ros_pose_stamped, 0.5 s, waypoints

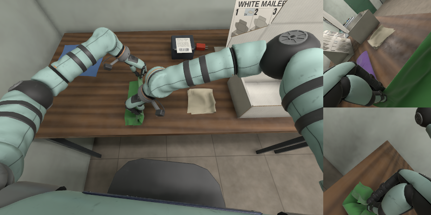R 364 137 65, 0 0 -100, -10 99 0, 0, tips 11 31 103, 17 35 103, 3 38 105. L 551 156 65, 0 0 -100, -9 100 0, 0, tips 12 -34 105, 18 -42 105, 4 -41 105. Base. Head 6 54. Camera 132 9 564, 47 6 -88, 10 -100 -1
right_pose: {position: {x: 0.3640, y: 0.1371, z: 0.0653}, orientation: {x: -0.050, y: 0.999, z: 0.001, w: 0.000}}
right_gripper: {position: 0.0000}
right_thumb: {thumb_x: 0.0108, thumb_y: 0.0306, thumb_z: 0.1035}
right_index: {index_x: 0.0174, index_y: 0.0355, index_z: 0.1030}
right_middle: {middle_x: 0.0030, middle_y: 0.0382, middle_z: 0.1054}
left_pose: {position: {x: 0.5513, y: 0.1561, z: 0.0652}, orientation: {x: -0.045, y: 0.999, z: 0.000, w: 0.001}}
left_gripper: {position: 0.0000}
left_thumb: {thumb_x: 0.0115, thumb_y: -0.0339, thumb_z: 0.1051}
left_index: {index_x: 0.0183, index_y: -0.0419, index_z: 0.1054}
left_middle: {middle_x: 0.0040, middle_y: -0.0410, middle_z: 0.1055}
base: {forward: 0.0000, left: 0.0000, turn_left: 0.000}
head: {pan: 0.098, tilt: 0.949}

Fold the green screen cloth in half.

right_pose: {position: {x: 0.3675, y: 0.1036, z: 0.0369}, orientation: {x: -0.049, y: 0.999, z: 0.001, w: -0.004}}
right_thumb: {thumb_x: 0.0168, thumb_y: 0.0618, thumb_z: 0.0860}
right_index: {index_x: 0.0141, index_y: 0.0166, index_z: 0.0905}
right_middle: {middle_x: 0.0044, middle_y: 0.0268, middle_z: 0.0976}
left_pose: {position: {x: 0.5541, y: 0.1216, z: 0.0364}, orientation: {x: -0.050, y: 0.999, z: 0.000, w: -0.005}}
left_gripper: {position: 0.0004}
left_thumb: {thumb_x: 0.0182, thumb_y: -0.0714, thumb_z: 0.0826}
left_index: {index_x: 0.0141, index_y: -0.0166, index_z: 0.0896}
left_middle: {middle_x: 0.0043, middle_y: -0.0288, middle_z: 0.0978}
base: {forward: -0.0001, left: 0.0001, turn_left: 0.000}
